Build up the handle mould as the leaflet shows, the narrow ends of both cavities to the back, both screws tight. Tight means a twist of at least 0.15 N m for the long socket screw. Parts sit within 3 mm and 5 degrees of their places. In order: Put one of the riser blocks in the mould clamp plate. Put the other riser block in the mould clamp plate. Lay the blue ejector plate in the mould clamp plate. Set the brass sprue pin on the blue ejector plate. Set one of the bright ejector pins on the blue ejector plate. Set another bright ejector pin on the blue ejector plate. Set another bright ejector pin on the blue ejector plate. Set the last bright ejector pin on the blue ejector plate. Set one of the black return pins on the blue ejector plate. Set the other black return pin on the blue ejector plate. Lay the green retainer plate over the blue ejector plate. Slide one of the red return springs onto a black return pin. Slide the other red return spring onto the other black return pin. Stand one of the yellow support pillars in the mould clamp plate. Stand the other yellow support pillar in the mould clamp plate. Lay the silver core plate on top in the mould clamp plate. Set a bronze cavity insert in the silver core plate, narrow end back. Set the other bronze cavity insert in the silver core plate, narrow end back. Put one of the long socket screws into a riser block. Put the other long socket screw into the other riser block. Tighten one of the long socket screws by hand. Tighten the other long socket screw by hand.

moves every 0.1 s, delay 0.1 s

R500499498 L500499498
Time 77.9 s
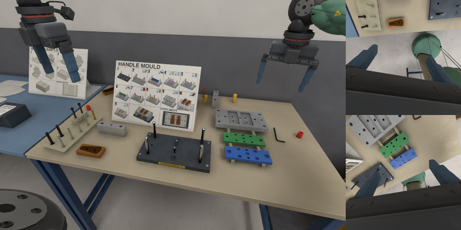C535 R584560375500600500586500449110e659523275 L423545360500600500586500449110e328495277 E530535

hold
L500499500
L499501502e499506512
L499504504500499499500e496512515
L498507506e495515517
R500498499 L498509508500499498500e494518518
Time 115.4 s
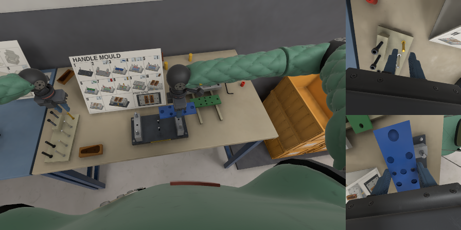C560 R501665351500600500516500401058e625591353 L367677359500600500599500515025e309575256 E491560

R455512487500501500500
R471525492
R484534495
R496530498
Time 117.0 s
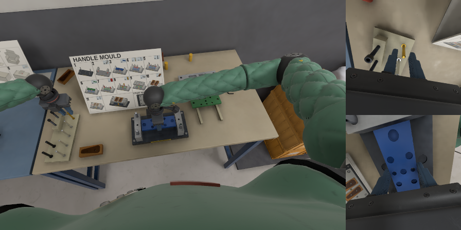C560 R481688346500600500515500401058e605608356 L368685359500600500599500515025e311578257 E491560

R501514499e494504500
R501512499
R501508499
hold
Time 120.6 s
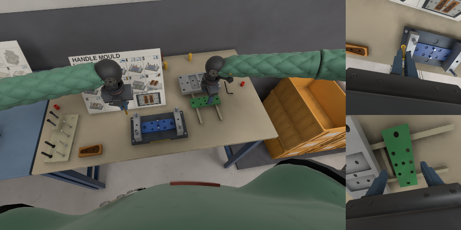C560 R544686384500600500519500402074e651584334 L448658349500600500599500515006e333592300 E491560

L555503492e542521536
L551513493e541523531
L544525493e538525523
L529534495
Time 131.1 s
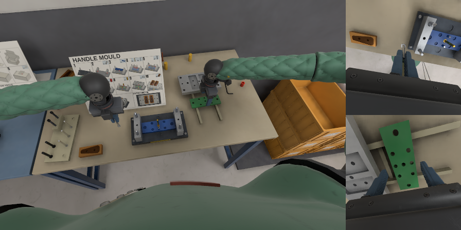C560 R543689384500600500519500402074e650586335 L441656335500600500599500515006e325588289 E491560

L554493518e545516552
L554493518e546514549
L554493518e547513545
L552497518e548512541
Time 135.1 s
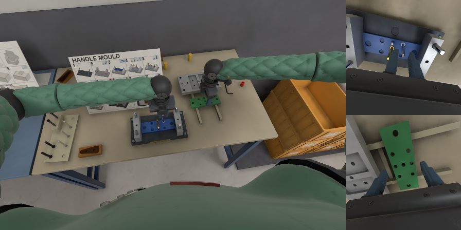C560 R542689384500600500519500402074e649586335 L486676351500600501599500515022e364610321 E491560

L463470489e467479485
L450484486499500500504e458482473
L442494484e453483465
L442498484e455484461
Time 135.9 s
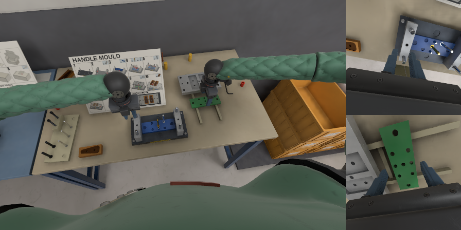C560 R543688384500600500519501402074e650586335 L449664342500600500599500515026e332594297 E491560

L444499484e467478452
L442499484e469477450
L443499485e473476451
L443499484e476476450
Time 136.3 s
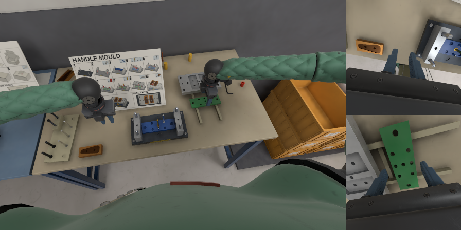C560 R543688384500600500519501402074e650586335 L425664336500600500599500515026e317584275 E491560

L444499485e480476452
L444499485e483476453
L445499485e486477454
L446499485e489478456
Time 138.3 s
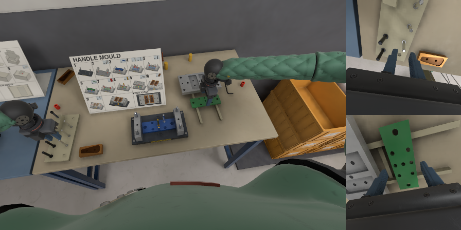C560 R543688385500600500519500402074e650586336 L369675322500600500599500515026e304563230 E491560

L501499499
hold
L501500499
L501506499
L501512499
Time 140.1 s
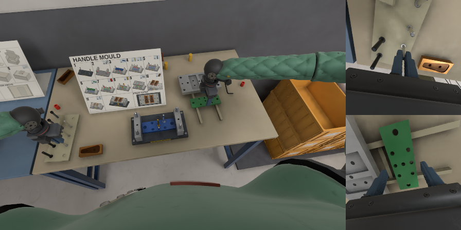C560 R543688385500600500519500402074e650586336 L369685322500600500599500515006e304567233 E491560

L502476499
L505461500
L511452501
L526456504
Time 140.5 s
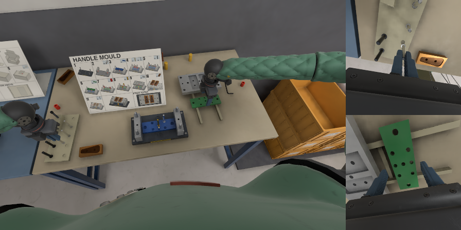C560 R543688384500600500519500402074e650586336 L371674322500600500599500515006e304564230 E491560

L541469506e502506527
L551483509
L555491511
L558495510
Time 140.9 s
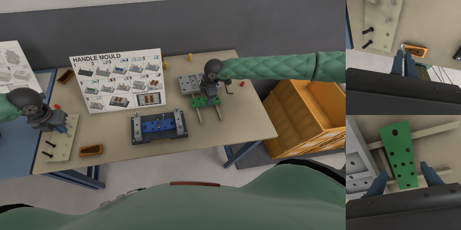C560 R543688385500600500519500402074e650586336 L387662325500600500599500515006e304564238 E491560

L558495509
L559495508e517526556
L557495508e520524557
L558495509e524526558
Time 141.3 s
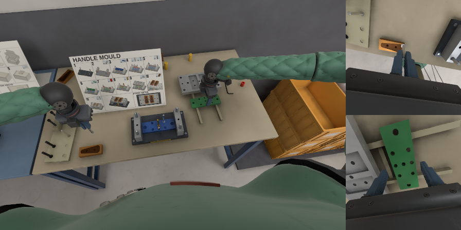C560 R543689384500600500519500402074e650586335 L411661329500600500599500515006e309575257 E491560

L558496509e528527558
L557496509e531525557
L556496509e534524555
L556495509e538523554
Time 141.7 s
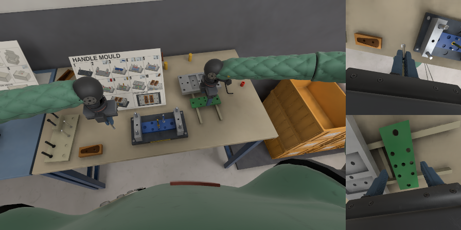C560 R543688384500600500519500402074e650586335 L432660333500600500599500515006e319585280 E491560

L558495509e541522553
L556496509e542519550
L557496509
L555496509
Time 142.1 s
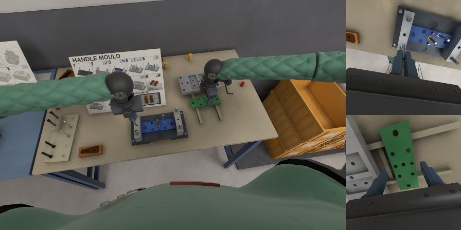C560 R543689384500600500519500402074e650586335 L456658337500600500599500515006e336594302 E491560

L556498509
L553509508e549519536
L545521507e543519526
L531533504e531521512
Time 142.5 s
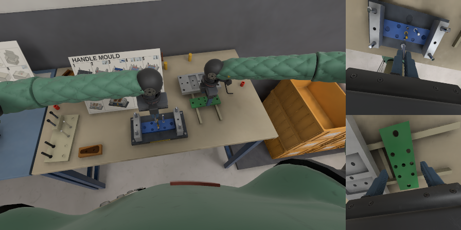C560 R543688384500600500519500402074e649585335 L481661341499600500599501515006e355602319 E491560

L516538502e519521501
L505531500
L501520498
L499508499
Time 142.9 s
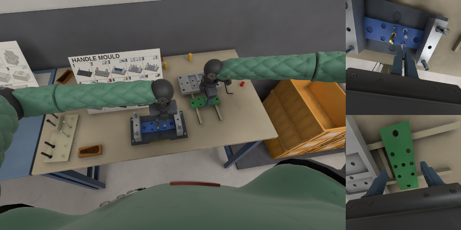C560 R542688384500600500519501402074e649586335 L488674342500600500599500515006e364611321 E491560

L499502499
hold
hold
hold
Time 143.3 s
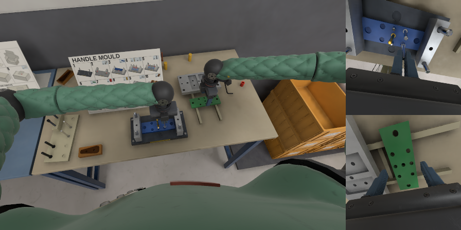C560 R542688384500600500519500402074e649586335 L488676342500600500599500515006e365612320 E491560

hold
L498499498
L497499498
hold
hold
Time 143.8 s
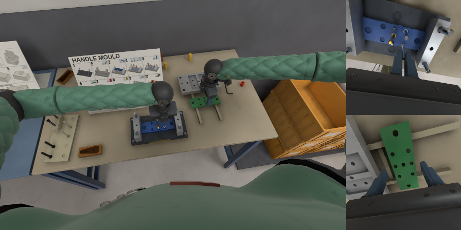C560 R542688384500600500519500402074e649586335 L488676342500600500599500515006e364612320 E491560

hold
L499504499
L499508499
L499510499
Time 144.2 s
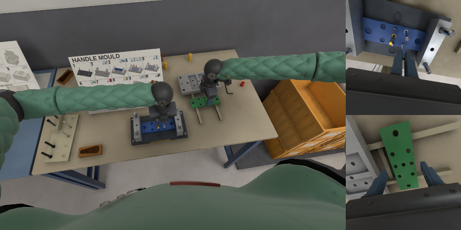C560 R542688384500600500519500402074e649586335 L488677342500600500599500515006e364612320 E491560

L499507499
L499504499
hold
hold
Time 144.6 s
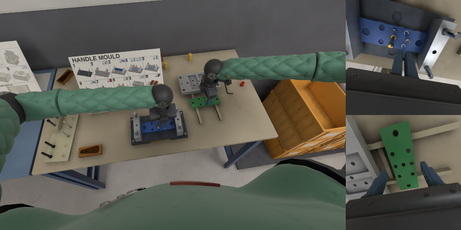C560 R542688384500600500519501402074e649586335 L488680342500600500599500515006e365614319 E491560

L499499499500500500516
hold
hold
hold
hold
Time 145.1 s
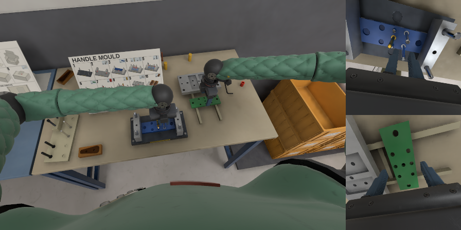C560 R542689384500600500519500402074e649586335 L488680342500600500599500515022e364614319 E491560

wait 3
L500489499
L498477499e498488507
L489465498
L478460497
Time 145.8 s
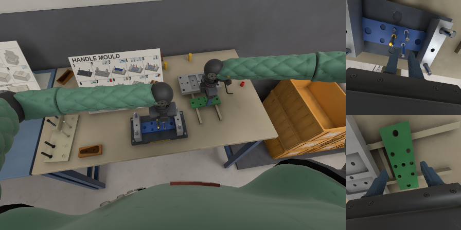C560 R542688384500600500519500402074e649586335 L487676342500600500599500515022e364611320 E491560

L462468496
L449483494500500500504
L443494494e454479467
L442498494e456478465
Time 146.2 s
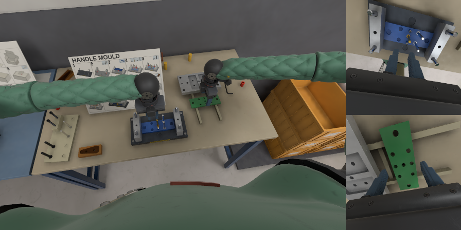C560 R542688384500600500519500402074e649586335 L473664341500600500599500515022e350603313 E491560

L442499495e458479462
L442500495e459480458
L442499495e462479457
L441499494e465478456
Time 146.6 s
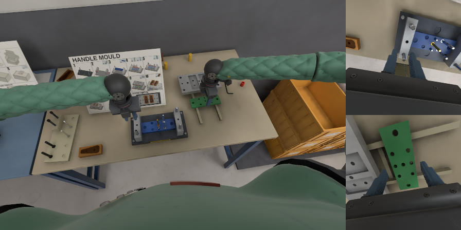C560 R543688384500600500519500402074e650586335 L453664340500600500599500515026e332594297 E491560

L442499494e468477456
L443499494e472477456
L442499494e475478456
L441499495e477477456
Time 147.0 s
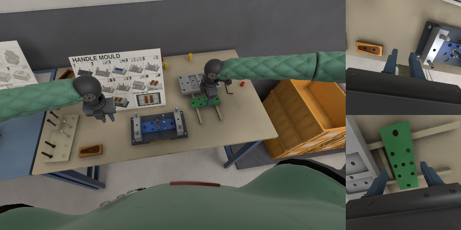C560 R543688384500600500519501402074e650586335 L425664338500600500599500515026e318584277 E491560

L443499495
L444498495
L442499494
L442499494
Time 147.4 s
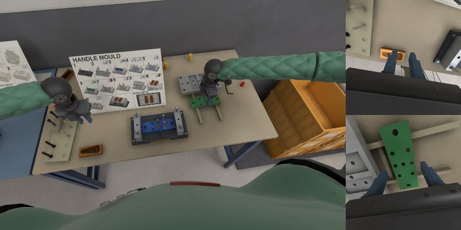C560 R543688384500600500519501402074e650586335 L401664336500600500599500515026e309574257 E491560

L443500494
L445503495
L456514496
L469524497
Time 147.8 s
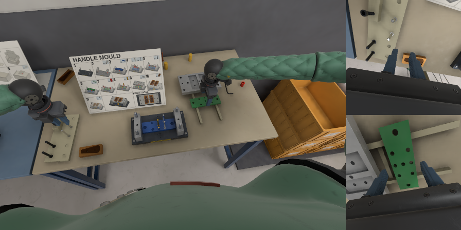C560 R543688384500600501519501402074e650586336 L377665335500600500599500515026e305566240 E491560

L484525498e501505505
L494518499e501503509
L500508500e501504508
hold
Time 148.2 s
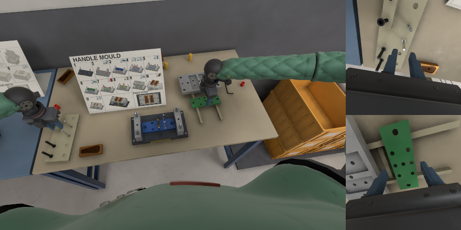C560 R543688385500600500519500402074e650586336 L368674334500600500599500515026e305566238 E491560

hold
hold
hold
hold
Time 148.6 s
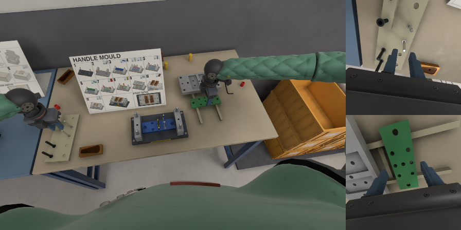C560 R543688384500600500519501402074e650586336 L368675334500600500599500515026e304566238 E491560

L502499500
L504499500
hold
hold
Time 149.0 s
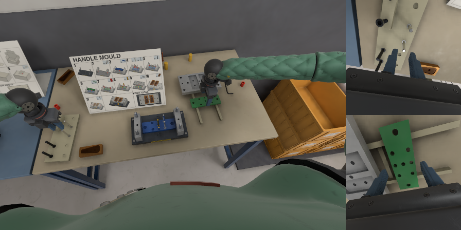C560 R543688385500600500519500402074e650586336 L369675334500600500599500515026e305567239 E491560

hold
L501504499
L501511499501500500500
L501516499
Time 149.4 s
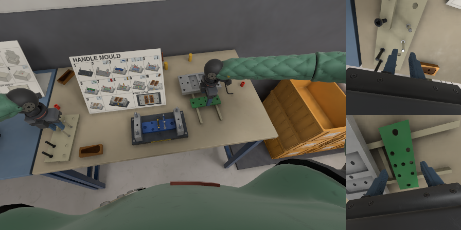C560 R543688384500600500519501402074e650586336 L369676334500600500599500515026e305567239 E491560

L500518499
L501515498
L501509498
L501503499
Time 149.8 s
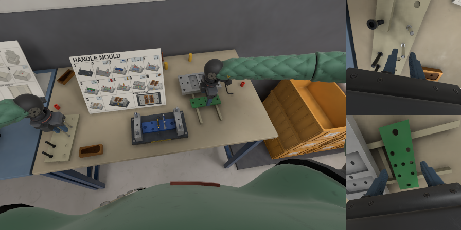C560 R543688384500600500519500402074e650586336 L369683334500600500599500515026e305570241 E491560

hold
hold
L501498499500500500474
hold
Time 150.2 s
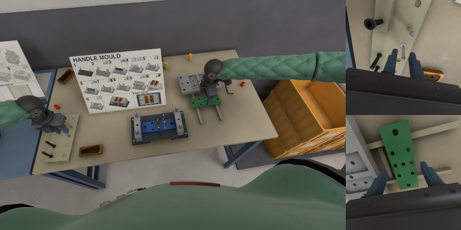C560 R543688384500600500519501402074e650586336 L369685334500600501599500515026e305570241 E491560

hold
hold
hold
hold
L501488499
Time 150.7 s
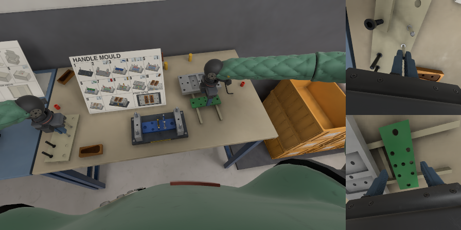C560 R543688384500600500519500402074e650586336 L369685334500600500599500515006e305570241 E491560

L501476499
L502459500
L506449500
L517447501
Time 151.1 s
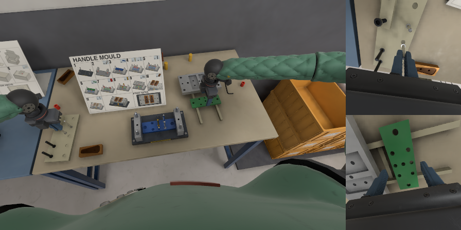C560 R543688384500600500519500402074e650586336 L369673334500600501599500515006e305567238 E491560

L530455503e501495516
L544470506
L552484508
L557494508
